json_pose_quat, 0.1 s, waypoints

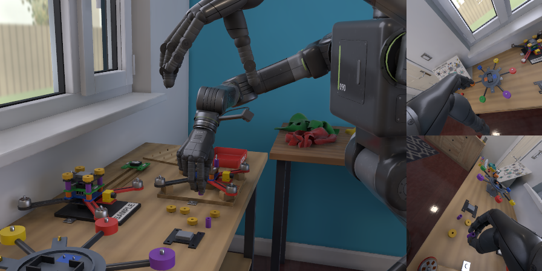R 433 0 832, -1 -1 -100, 46 89 -1, 3, tips 16 37 124, 24 58 126, 6 53 124, -10 43 56, -22 42 51. L 450 387 1136, 0 0 -100, -100 0 0, 96, tips 15 12 123, 21 -106 124, 4 -106 125, -13 -107 122, -28 -104 102. Camera 509 978 1194, -8 -97 -23, -100 8 2
{"right": {"position": [0.433, 0.000, 0.832], "rotation": [0.002, -0.237, -0.972, 0.003], "gripper": 0.003, "thumb": [0.016, 0.037, 0.124], "index": [0.024, 0.058, 0.126], "middle": [0.006, 0.053, 0.124], "ring": [-0.010, 0.043, 0.056], "little": [-0.022, 0.042, 0.051]}, "left": {"position": [0.450, 0.387, 1.136], "rotation": [0.001, 0.708, -0.707, -0.001], "gripper": 0.096, "thumb": [0.015, 0.012, 0.123], "index": [0.021, -0.106, 0.124], "middle": [0.004, -0.106, 0.125], "ring": [-0.013, -0.107, 0.122], "little": [-0.028, -0.104, 0.102]}}

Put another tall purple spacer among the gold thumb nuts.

{"right": {"position": [0.435, 0.008, 0.790], "rotation": [0.001, -0.192, -0.981, 0.000], "gripper": 0.000, "thumb": [0.016, 0.047, 0.121], "index": [0.023, 0.050, 0.122], "middle": [0.006, 0.049, 0.123], "ring": [-0.011, 0.042, 0.056]}, "left": {"position": [0.449, 0.386, 1.136], "rotation": [0.000, 0.707, -0.707, -0.001]}}
